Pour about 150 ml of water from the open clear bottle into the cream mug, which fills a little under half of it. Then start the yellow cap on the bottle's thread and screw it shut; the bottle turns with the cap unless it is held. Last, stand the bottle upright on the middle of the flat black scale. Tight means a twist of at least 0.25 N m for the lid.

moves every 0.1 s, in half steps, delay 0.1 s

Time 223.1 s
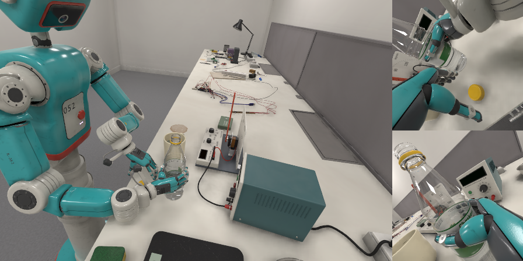C532 R493597359522502598597495478052t514500582i513563582m502562583r492563580l481569567e415595332 L468610363500600500401500510063t510508581i514431582m503430583r492430580l481431568e445587417

hold
L499498504
hold
hold
hold
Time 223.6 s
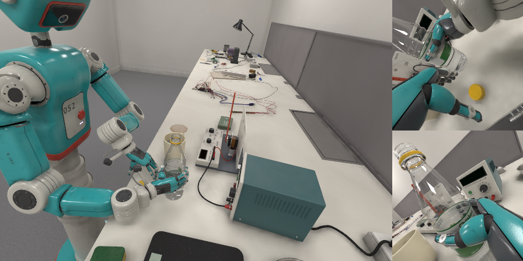C532 R493597359522502598598495478052t514500582i513563582m502562583r492563580l481569567e415595332 L468610363500600500401500510063t510508581i514431582m503430583r492430580l481431568e445587417

hold
Lr500505501l500501501
Li501500500m501500500r500525498l501513504
Li502500500r501542480l504534499
Lr502537467l505541481
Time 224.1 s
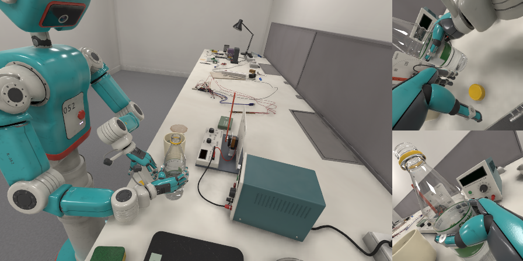C532 R493597359522502598598495478052t514500582i513563582m502562583r492563580l481569567e415595332 L468610363500600500401500510063t510508581i514431582m503430583r492445581l482439571e445587417

Lm501500500r501519469l503529469
Lr500504482l501511474
Lr500500494l500500486
Ll500500497
L499496502499498498500r500500498l500500499
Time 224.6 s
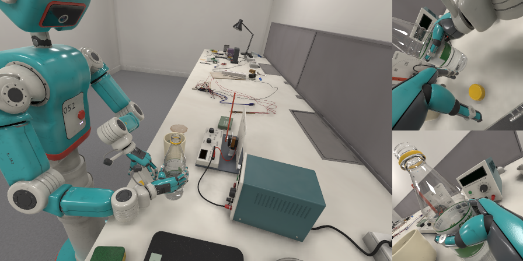C532 R493597359522502598598495478052t514500582i513563582m502562583r492563580l481569567e415595332 L468610363500600500401500510063t510508581i516431582m504430583r493474546l486474541e445587417

L498488507496494495500l500500499
L496476514491488492500
L494464521486482487500r500500499
L493454525483478484500
Rt500545487 L493448527482474482500
